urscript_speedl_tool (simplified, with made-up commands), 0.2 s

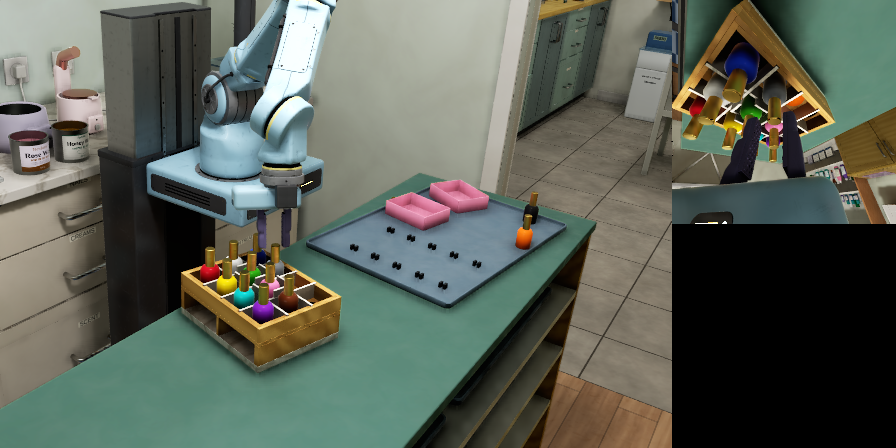R -49 512 1066, 5 98 -19, 97 0 25, 26. Base. Camera 1524, 3 41 91, 100 -7 0

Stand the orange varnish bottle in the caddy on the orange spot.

speedl(in_tool([0.007, 0.090, -0.092, -0.04, 0.02, -0.08]), a=5)
rq_move(163)
set_base([0.000, 0.000, 0.00])
